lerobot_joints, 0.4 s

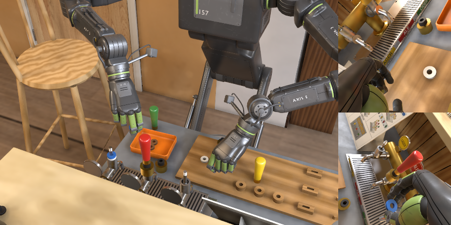R joints 87 38 -90 95 76 -53 19, 546 -79 203, 0 0 -100, 74 67 0, 18, tips 15 29 124, 24 62 125, 6 63 126, -10 41 60, -21 40 54. L joints 62 54 -93 112 37 -44 49, 450 161 36, -1 -1 -100, -88 48 0, 18, tips 17 -24 107, 17 -70 108, 6 -44 74, -10 -40 66, -22 -39 59. Torso joints 425. Base. Camera 1284 384 985, -69 -33 -65, -42 91 -2
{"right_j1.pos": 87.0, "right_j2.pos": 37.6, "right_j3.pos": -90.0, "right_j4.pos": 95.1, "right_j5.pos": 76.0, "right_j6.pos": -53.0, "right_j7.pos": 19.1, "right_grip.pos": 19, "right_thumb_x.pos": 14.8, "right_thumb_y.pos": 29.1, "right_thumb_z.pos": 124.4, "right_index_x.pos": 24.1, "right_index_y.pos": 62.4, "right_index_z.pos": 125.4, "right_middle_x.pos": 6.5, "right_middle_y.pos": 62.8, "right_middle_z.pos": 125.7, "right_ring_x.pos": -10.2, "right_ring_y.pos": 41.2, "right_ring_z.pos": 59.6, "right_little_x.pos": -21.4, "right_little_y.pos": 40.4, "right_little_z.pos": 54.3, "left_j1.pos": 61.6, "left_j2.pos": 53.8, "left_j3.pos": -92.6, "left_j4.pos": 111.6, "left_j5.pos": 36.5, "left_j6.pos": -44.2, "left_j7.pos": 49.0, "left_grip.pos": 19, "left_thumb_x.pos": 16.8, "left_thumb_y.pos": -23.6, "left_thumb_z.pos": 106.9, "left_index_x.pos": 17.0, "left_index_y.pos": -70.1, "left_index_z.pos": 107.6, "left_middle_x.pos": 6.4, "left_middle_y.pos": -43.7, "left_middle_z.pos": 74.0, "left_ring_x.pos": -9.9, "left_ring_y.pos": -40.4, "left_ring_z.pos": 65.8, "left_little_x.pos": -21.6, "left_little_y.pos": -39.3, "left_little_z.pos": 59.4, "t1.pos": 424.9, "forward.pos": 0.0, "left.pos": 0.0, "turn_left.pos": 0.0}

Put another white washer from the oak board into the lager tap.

{"right_j1.pos": 87.0, "right_j2.pos": 37.6, "right_j3.pos": -90.0, "right_j4.pos": 95.1, "right_j5.pos": 76.0, "right_j6.pos": -53.0, "right_j7.pos": 19.1, "right_grip.pos": 3, "right_thumb_x.pos": 15.2, "right_thumb_y.pos": 34.2, "right_thumb_z.pos": 123.3, "right_index_x.pos": 23.8, "right_index_y.pos": 61.0, "right_index_z.pos": 125.0, "right_middle_x.pos": 6.2, "right_middle_y.pos": 58.7, "right_middle_z.pos": 124.0, "right_ring_x.pos": -10.4, "right_ring_y.pos": 41.7, "right_ring_z.pos": 59.1, "right_little_x.pos": -20.9, "right_little_y.pos": 40.5, "right_little_z.pos": 54.4, "left_j1.pos": 62.4, "left_j2.pos": 53.6, "left_j3.pos": -93.2, "left_j4.pos": 111.5, "left_j5.pos": 38.2, "left_j6.pos": -43.1, "left_j7.pos": 46.4, "left_grip.pos": 19, "left_thumb_x.pos": 16.8, "left_thumb_y.pos": -24.6, "left_thumb_z.pos": 106.9, "left_index_x.pos": 17.0, "left_index_y.pos": -70.2, "left_index_z.pos": 107.6, "left_middle_x.pos": 6.4, "left_middle_y.pos": -43.7, "left_middle_z.pos": 74.1, "left_ring_x.pos": -9.8, "left_ring_y.pos": -40.2, "left_ring_z.pos": 65.0, "left_little_x.pos": -21.6, "left_little_y.pos": -39.3, "left_little_z.pos": 59.3, "t1.pos": 424.9, "forward.pos": 0.0, "left.pos": 0.0, "turn_left.pos": 0.0}
